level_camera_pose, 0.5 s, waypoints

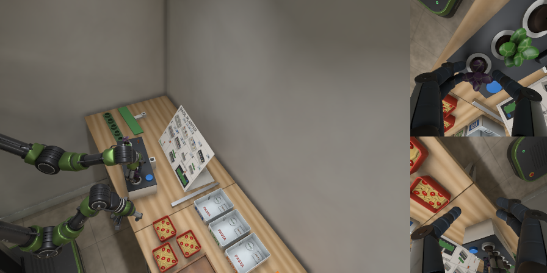R -225 1071 518, 0 99 14, -100 0 2, 60, tips 0 -39 145, 12 38 146, -12 38 146. L -237 1080 756, -4 100 -3, 39 4 92, 45, tips 0 32 145, 12 -30 146, -12 -30 147. Base. Camera 1221, 8 71 70, 99 -11 0
R444768379500599514400500502060t500500500i500500500m500500500 L441770439496600497539504592045t500500500i500500500m500500500 B500500500

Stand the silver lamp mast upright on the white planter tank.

L438755435507600496552499585055t500504500i500494500m500495500
